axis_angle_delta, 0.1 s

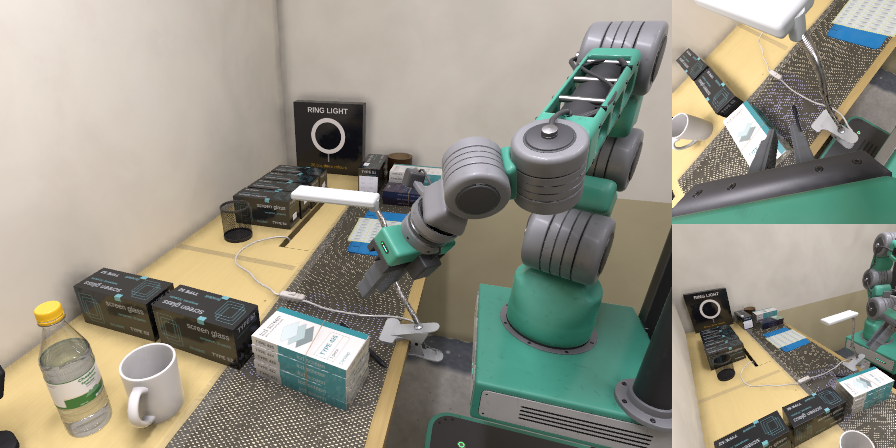R 353 155 168, 50 -25 -83, -61 -78 -13, 24. Camera 228 710 549, 29 -85 -43, -95 -31 -2

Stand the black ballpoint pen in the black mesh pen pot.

position: -1.5 -1.2 -5.4; rotation: -0.98 0.16 0.08 7.0
